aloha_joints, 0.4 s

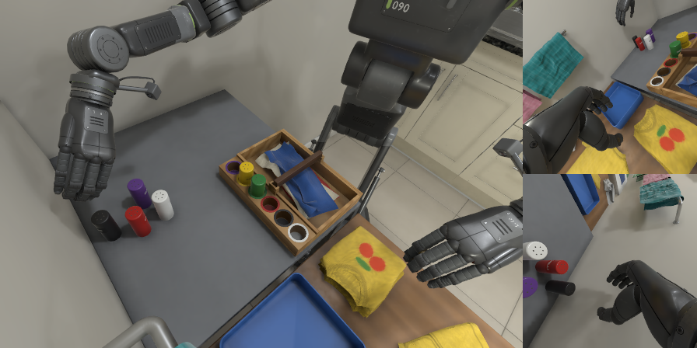R joints 58 38 -37 50 74 -49 -82, 692 -406 203, 53 -31 -79, 50 86 0, 54, tips 15 12 124, 21 81 125, 4 81 126, -13 82 121, -27 83 109. L joints 55 54 -63 101 73 -44 -4, 510 179 193, 12 -12 -99, -69 70 -17, 55, tips 15 -12 124, 21 -82 125, 4 -82 125, -13 -83 122, -27 -85 109. Torso joints 397. Base. Camera 810 -18 608, -58 -24 -78, -47 88 8
[0.966, 0.938, -1.106, 1.763, 1.279, -0.776, -0.075, 0.57, 0.015, -0.012, 0.124, 0.021, -0.082, 0.125, 0.004, -0.082, 0.125, -0.013, -0.083, 0.122, -0.027, -0.085, 0.109, 1.005, 0.665, -0.641, 0.878, 1.283, -0.860, -1.437, 0.56, 0.015, 0.012, 0.124, 0.021, 0.081, 0.125, 0.004, 0.081, 0.126, -0.013, 0.082, 0.121, -0.027, 0.083, 0.109, 0.397, 0.000, 0.000, 0.000]

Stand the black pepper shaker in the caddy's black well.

[0.975, 0.940, -1.104, 1.768, 1.285, -0.785, -0.072, 0.58, 0.015, -0.012, 0.124, 0.021, -0.081, 0.125, 0.004, -0.082, 0.125, -0.013, -0.082, 0.122, -0.027, -0.085, 0.109, 1.001, 0.659, -0.624, 0.878, 1.270, -0.866, -1.439, 0.56, 0.015, 0.012, 0.124, 0.021, 0.080, 0.125, 0.004, 0.081, 0.126, -0.013, 0.081, 0.121, -0.027, 0.083, 0.109, 0.393, 0.000, 0.000, 0.000]
